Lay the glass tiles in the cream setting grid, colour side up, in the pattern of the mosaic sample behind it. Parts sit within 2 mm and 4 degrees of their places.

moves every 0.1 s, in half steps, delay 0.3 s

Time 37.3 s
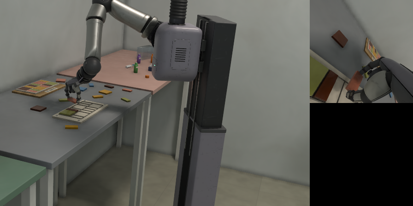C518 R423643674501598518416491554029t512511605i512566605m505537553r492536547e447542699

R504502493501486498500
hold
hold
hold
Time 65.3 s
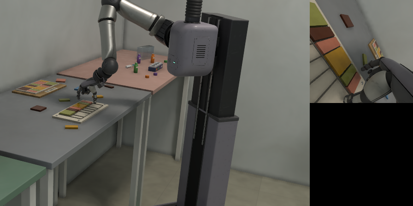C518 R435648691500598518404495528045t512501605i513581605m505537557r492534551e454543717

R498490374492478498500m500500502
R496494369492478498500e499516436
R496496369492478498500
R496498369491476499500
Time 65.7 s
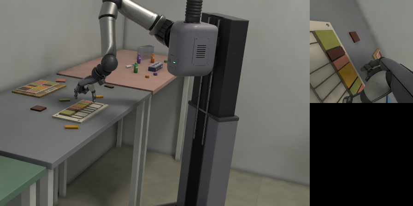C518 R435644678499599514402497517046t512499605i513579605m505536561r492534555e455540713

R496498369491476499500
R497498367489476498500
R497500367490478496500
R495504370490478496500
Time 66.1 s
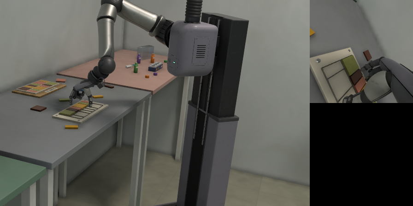C518 R434643657499599510400498505046t512499605i513579605m505537562r492534555e455543702

R496512380491478499500
R497518397491476499500
R498528426491478499500
R501532453492482498500
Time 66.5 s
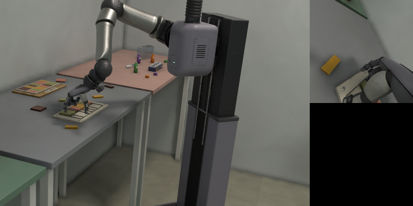C518 R433644635500600505400500493046t512499605i513579605m505537562r492534555e457547691

R500526477494488499500
hold
hold
hold
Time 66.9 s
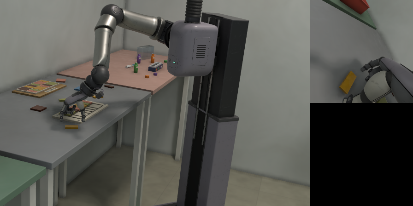C518 R432648623500600501402500481046t512499605i513579605m505537562r492534555e458553685

hold
R502510501t501505500i500495500
R502520501
R502522501t500504500i500495500
R500516500t500504500i500495500
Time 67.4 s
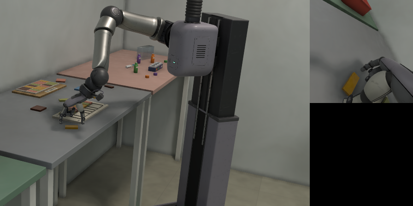C518 R432650623500600500402500479046t512499605i513579605m505537562r492534555e458555684

R502510501t500504500i500495500
Ri500495500
R503502499t500503500i500495500
Rt500503500i500495500
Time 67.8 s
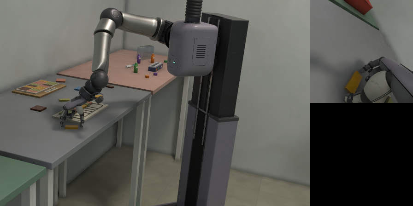C518 R432653623500600500402500480038t513504605i513572605m505537562r492534555e458557683

Rt500504500i500495500
Rt500501500i500498500
R502500501t500506500i500494500m500500499r500500499
Rt500511499i501489498m500500497r500500497
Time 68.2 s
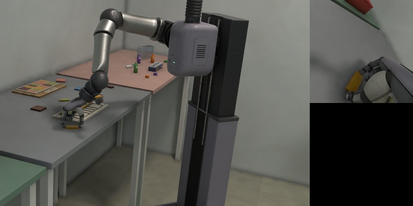C518 R432653623500600500402500480031t513508605i513566605m505537562r492534555e458558683

Rt501513499i502487498
R502496501502502501500t501514498i502486497m500500497
R502478504502504501500i501486498m500500497r500500498
R502458508505510503500r500500498
R502446527509522505500m500500497r500500498
R504448551512534507500
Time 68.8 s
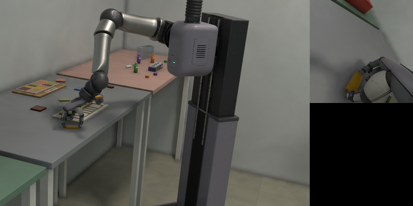C518 R432653623500600500402500480029t513510604i513565605m505537559r492534552e458558683

R503460579516542508500m500500498r500500498
R502474595518546509500m500500498
R502488600520548510500
R501496590520546510500m500501498r500501499
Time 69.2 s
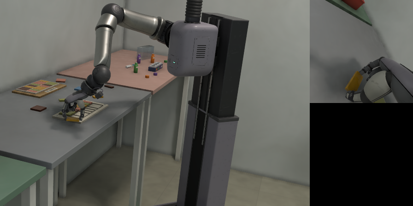C518 R432646628497600505400498492029t513510604i512565605m505537555r492534550e459552684

R502502565517542510500
R504504540514536508500
R502504520510526506500
R502502508r500501499
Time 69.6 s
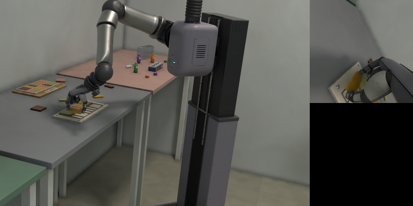C518 R432644644495599516402492517029t513510604i512565605m505538553r492534548e459549686

hold
hold
hold
R500512500500498500500
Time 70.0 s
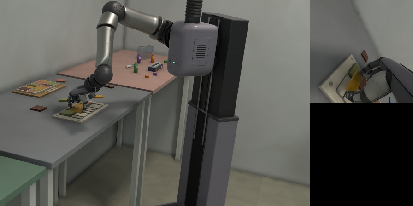C518 R432644647495597522405488530029t513510604i512565605m505538553r492535547e459550684

R501524498500496500500
R500530500
R501526498500496500500
R503516495
R507506493
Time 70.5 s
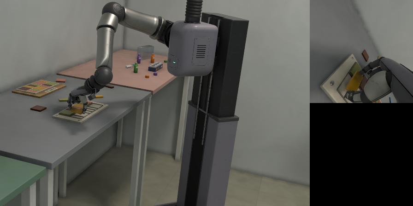C518 R432646647494597522405488530029t513510604i512565605m505538553r492536547e459551683

R507500493
hold
hold
hold
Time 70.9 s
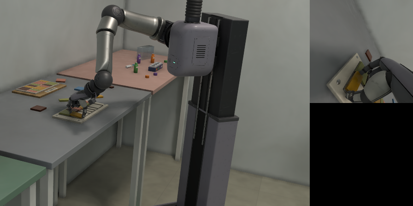C518 R432650647494597522405488528029t513510604i512565605m505538553r492536547e459554682

R504500498498500499500t500506500i501493499
Rt500499500i500499500
R504500498499500497500t500498500i500501500
R504500498499500497500t500497500i500502500
Rt500496500i500503500
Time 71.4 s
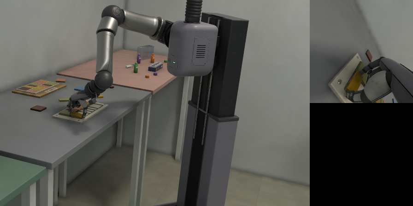C518 R432649646494597522405488528029t512510604i512566605m505538553r492536547e459554682

R503496499t500493500i500507500m500499502r500499502
R500484504498502499500t501492500i501511500m500500505r500499504
R497472512498506499500i501508500m500500505r500498505
R490466536497514501500i501503500m500500505r500499505
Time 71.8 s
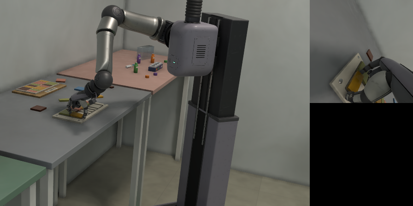C518 R433650646496598521405490528034t512507604i512570605m505538553r492536547e459554682

R480468563496522502500t500499500m500499504r500500504
R470476594496528502500i500499500m500499504e478474571
R461482617496530502500r500500502
R457490631494530501500
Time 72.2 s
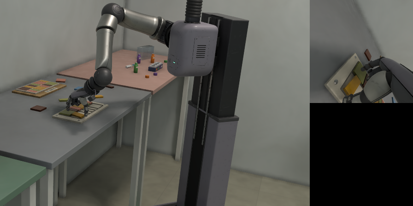C518 R432647648497598520405490531046t513500604i513580606m505537558r492533552e459552684

R456494637494530501500
R456496637493530503500
R456498637496530502500
R456498637496530502500
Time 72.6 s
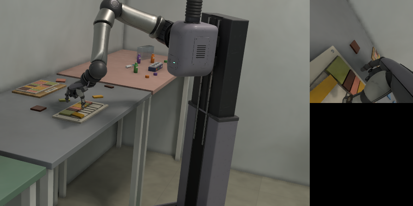C518 R427644664498598518411490545045t513500604i513579606m505536562r492534555e455547697

R456500637496530502500
R457500635496530502500
R457498635495530504500
R457498635495530504500
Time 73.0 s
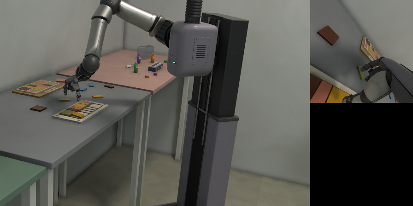C518 R419643686500599515420491560045t513500604i513579606m505536562r492534556e453545712

R456498637495530504500
R457498635494530501500
R456498637494530501500
R457498635494530501500
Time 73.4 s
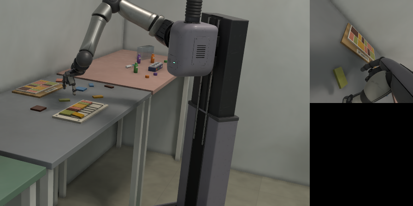C518 R412643708501599512431492572045t513500604i513579606m505536562r492534556e454544727

R456498637496530502500
R456498637495528504500
R456498637495528504500e517532557
R457498635495528504500e512538550
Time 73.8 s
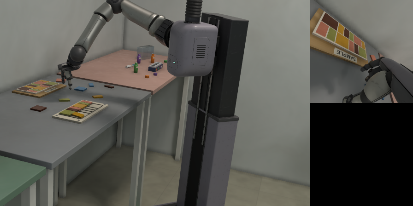C518 R405643730502600508445494583045t513500604i513579606m505536562r492534556e457546740

R457498635496530502500
R457500635496530502500
R458502634496530502500
R461510624495530504500
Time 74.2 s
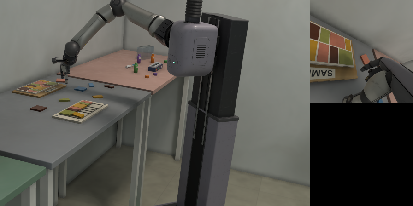C518 R397643752502600505458496591045t513500604i513579606m505536562r492534556e460551749

R466518608495530504500
R475526579496526502500
R484530549498522503500
R491522523498514503500
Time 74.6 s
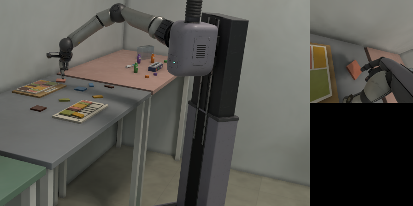C518 R390644773502600502474498597045t513500604i513579606m505536562r492534556e460559752

R498512508
hold
R503500499500502500500
hold
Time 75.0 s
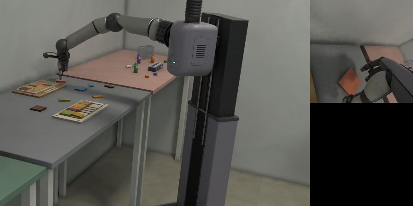C518 R387649784501600500487500599045t513500604i513579606m505536562r492534556e456569749

hold
hold
hold
hold
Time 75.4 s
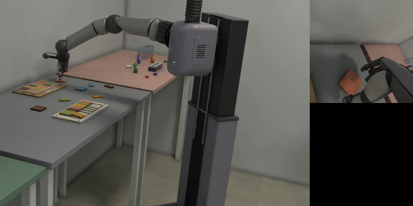C518 R387650784500600499489501599045t513500604i513579606m505536562r492534556e456570748

hold
R503496499
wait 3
R504508498502500501500t500505500i500497500
R504518498i500496500
R504522498t500505500i500496500
R501516498t500505500i500496500
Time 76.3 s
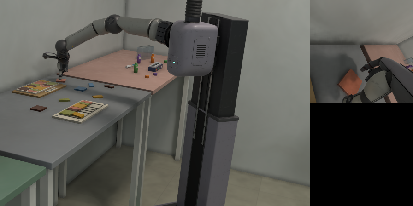C518 R387650784500600499489501599045t513500604i513578606m505536562r492534556e456570748

R501508498t500504500i500496500
Rt500504500i500496500
R503500499t500503500i500496500
R504500498t500504500i500496500
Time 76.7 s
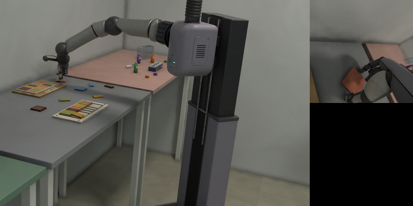C518 R387653784500600500489500599036t513506604i513573606m505536562r492534556e456572747

Rt500504500i500496500
Rt500504500i500499500
Rt500502500i500496500
Rt501507499i501491499m500500498r500500498
Rt501512499i501486498m500500497
R501496498r500500497
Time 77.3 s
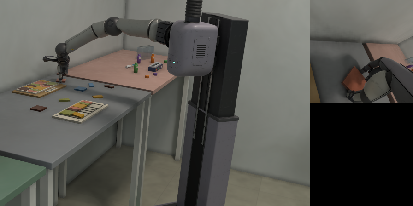C518 R387653784500600500489500599028t513511604i513568605m505537561r492534555e456573747

R503476495502498501500t501514498i501486498m500500497
R506456487502494501500r500500498
R516444463503484499500m500500497r500500498
R527446437503476499500r500500498
R540460405504472500500
R549472382504470500500t500513498m500500498r500500498
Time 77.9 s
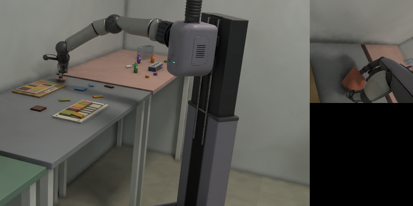C518 R387650783500600501487499599028t513512604i513567605m505537558r492534552e456570748

R553484368504470500500
R554492362506468499500
R555496360506468499500m500501498r500501498
R557498361506468499500
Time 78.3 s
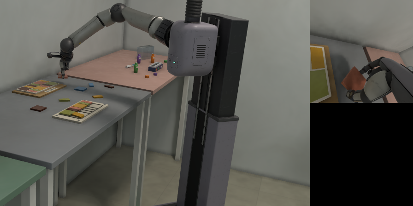C518 R393644769499600503473497596028t513512604i513567605m505537555r492534550e460557753

R557498361503468499500
R557498361503468499500
R555498360503468499500r500501500
R555498360506468499500
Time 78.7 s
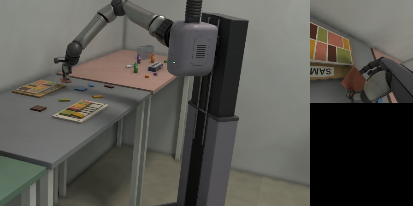C518 R401643747499600506456494590028t512512604i513567605m505538553r492535547e461549750

R554500362506470499500
R554498362506470499500
R556500363504470498500
R557498361503468499500
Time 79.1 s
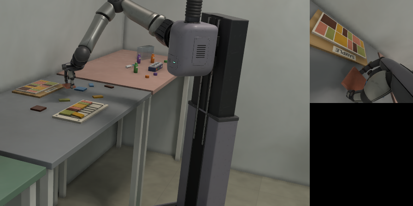C518 R409643725498600508441492580028t512512604i513567605m505538553r492535547e458545741

R557500361503468499500
R557498361503468499500
R554498362506468499500
R556498363506468499500
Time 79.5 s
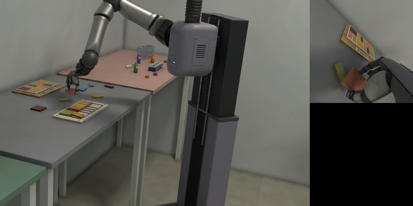C518 R418643703496599510428490569028t512512604i513567605m505538553r492536547e455543727

R555498360506468499500
R556500363503468499500
R551502374503468499500
R545502392503470499500
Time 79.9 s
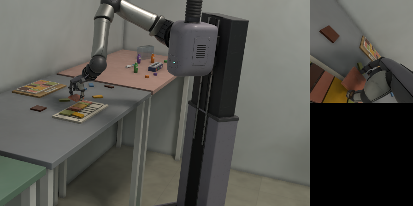C518 R426643681495599512417489555028t512512604i513567605m505538553r492536547e454543711

R534504422504472500500
R521504450503476499500
R511502474503482499500
hold
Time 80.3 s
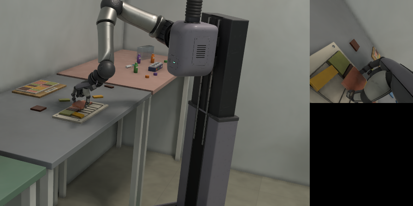C518 R434644661493599514409488539028t512512604i513567605m505538553r492536547e456545696

hold
R503500499
hold
hold
